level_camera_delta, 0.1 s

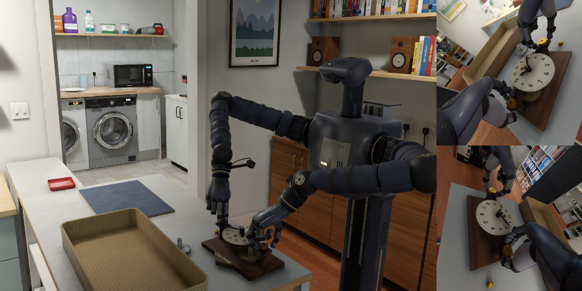R 23 575 1239, -1 100 0, -8 0 -100, 31, tips 15 24 125, 24 69 126, 7 70 126, -10 40 65, -21 39 60. L 144 575 1072, 0 100 0, 100 0 3, 31, tips 14 -24 124, 24 -70 125, 7 -70 125, -10 -40 66, -22 -40 59. Base. Camera 666, 0 25 97, 100 -1 0

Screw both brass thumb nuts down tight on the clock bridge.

R500501500500471500501t500501500i500499500m500500500r500500500l500500500 L499500500500471500500t500499500i500500500m500500500r500500500l500500500
